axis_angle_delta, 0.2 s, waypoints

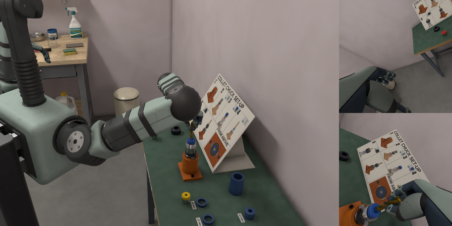R 508 -263 226, 5 1 -100, 98 -20 5, 2, tips 13 31 104, 20 49 106, 5 42 105, -8 36 47. L 304 419 372, 0 0 -100, -100 0 0, 81, tips 13 10 103, 18 -89 104, 3 -89 105, -11 -90 102. Base. Camera -332 -832 895, 67 54 -51, 63 -77 1

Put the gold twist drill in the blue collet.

right position: 0.0 0.0 -0.2; gripper: 0.0; thumb: 0.2 0.7 -0.2; index: -0.2 -0.8 -0.3; middle: 0.0 0.1 0.1; ring: 0.0 0.0 0.0
left position: 0.0 0.0 0.0
base: 0.0 0.0 0.0
